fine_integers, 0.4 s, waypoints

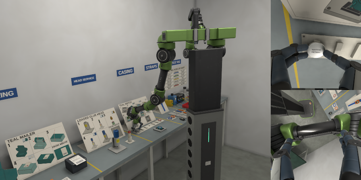R 276 -196 1652, 0 0 -100, 100 0 0, 126, tips 0 -75 146, 12 74 147, -12 74 147. L 421 407 817, 1 -2 -100, 52 -86 2, 35, tips 0 26 128, 12 -26 130, -12 -26 130. Base. Camera -1396 833 1673, 95 -22 -23, -24 -97 -6
27639,-19595,165237,-22206,-22203,37,12610,0,-7484,14559,1152,7362,14674,-1151,7362,14674,42053,40679,81711,30040,8339,104,3486,0,2604,12846,1151,-2595,13046,-1152,-2590,13019,0,0,0

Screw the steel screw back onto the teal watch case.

27686,-19647,165223,-22211,-22195,27,12610,0,-7483,14560,1151,7360,14675,-1152,7361,14675,42059,40534,82756,30040,8340,94,1903,0,2144,12768,1152,-2171,12934,-1152,-2330,12961,-7,-7,-4
